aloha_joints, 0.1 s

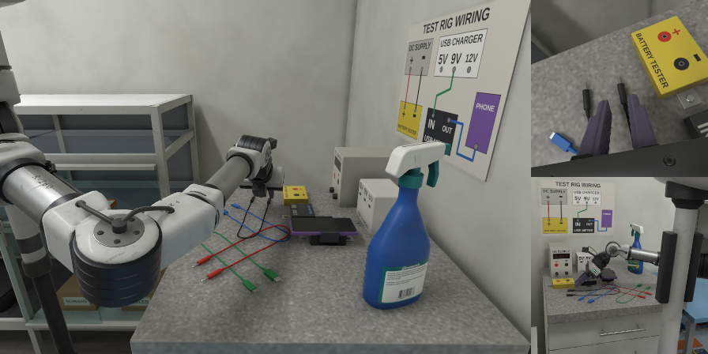R joints 34 72 -88 110 -99 55 -10, 689 329 43, 8 69 -72, 99 -12 0, 20. Torso joints 663. Base. Camera 737 -463 373, -6 94 -34, 100 6 0
[0.589, 1.252, -1.531, 1.922, -1.736, 0.955, -0.179, 0.18, 0.663, 0.000, 0.000, 0.000]

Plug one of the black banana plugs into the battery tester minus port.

[0.531, 1.236, -1.542, 1.861, -1.746, 0.934, -0.202, 0.18, 0.663, 0.000, 0.000, 0.000]
